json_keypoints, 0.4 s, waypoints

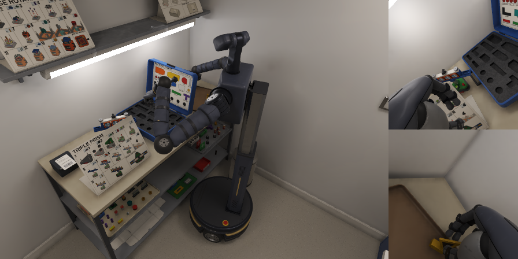R 493 -710 59, 0 -6 -100, 21 -98 6, 13, tips 15 33 124, 24 61 125, 6 62 125, -10 40 66, -21 39 59. L 437 202 388, -1 0 -100, -94 34 1, 21, tips 15 -29 125, 24 -65 125, 7 -65 125, -10 -41 66, -21 -39 60. Base. Camera -140 1240 1192, 24 -73 -64, -95 -32 2
{"right": {"points": [492.8, -703.2, 178.8, 489.9, -694.3, 58.0, 496.7, -726.7, 60.0], "thumb": [15.5, 33.3, 124.1], "index": [23.5, 61.2, 125.3], "middle": [5.9, 61.6, 125.1], "ring": [-9.9, 40.0, 66.0], "little": [-21.1, 39.1, 59.4]}, "left": {"points": [438.0, 201.5, 508.4, 417.9, 208.7, 388.6, 456.9, 194.6, 388.3], "thumb": [14.7, -28.9, 124.7], "index": [23.9, -65.2, 125.5], "middle": [6.8, -65.5, 125.0], "ring": [-9.8, -40.7, 65.7], "little": [-21.1, -39.3, 59.5]}, "base": [0.0, 0.0, 0.000]}

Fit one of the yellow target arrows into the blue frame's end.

{"right": {"points": [491.3, -703.1, 169.6, 491.0, -699.0, 49.0, 495.9, -722.2, 50.6], "thumb": [15.4, 38.1, 124.0], "index": [23.6, 55.3, 125.2], "middle": [5.9, 56.3, 124.9], "ring": [-9.9, 40.0, 66.6], "little": [-21.0, 39.3, 59.5]}, "left": {"points": [438.1, 200.9, 508.5, 417.5, 208.1, 388.6, 457.5, 193.8, 388.4], "thumb": [14.6, -28.4, 124.9], "index": [24.1, -65.6, 124.9], "middle": [6.8, -65.3, 124.9], "little": [-21.7, -39.4, 59.0]}, "base": [0.0, 0.0, -0.001]}
